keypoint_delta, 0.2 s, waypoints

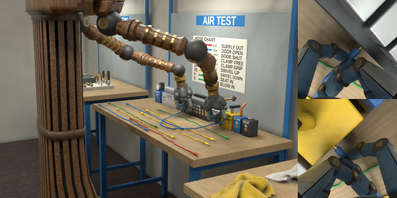R 403 597 2216, 22 97 12, -85 25 -47, 0, tips 0 34 114, 14 0 164, 0 -7 139, -14 0 164. L 245 598 2516, 20 97 10, 86 -23 46, 0, tips 0 -35 115, 13 0 164, 0 7 139, -13 -1 164. Base. Camera 628, 0 20 98, 100 0 0

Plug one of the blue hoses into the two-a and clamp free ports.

R501501500t500500507i493501500m500492489r507499500 L501501500t500501507i498500502m500508489r503501502 B500500500
